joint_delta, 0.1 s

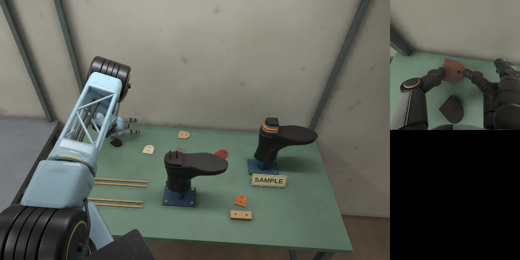R joints 39 83 19 76 21 -28 55, 873 -434 57, 62 -39 -68, -54 -84 0, 37, tips 0 -32 176, 30 95 176, 0 29 178, -30 106 170. Torso joints 778. Base. Camera -292 -71 1151, 58 -44 -69, -58 -82 4

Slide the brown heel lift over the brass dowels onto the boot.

R477455483565609429512485t500520493i500500500m500470488r500492505 B500500500
